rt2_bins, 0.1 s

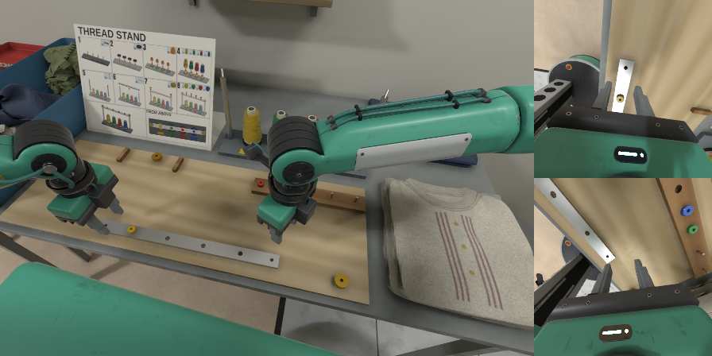R 373 62 96, 0 0 -100, 92 -38 0, 42. L 316 435 56, 0 0 -100, 100 5 0, 41. Base. Head 15 50. Camera 128 40 538, 62 15 -77, 25 -97 1

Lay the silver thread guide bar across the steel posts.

0 120 137 122 128 128 150 157 128 128 128 128 128 128 159 128 128 128 128 128
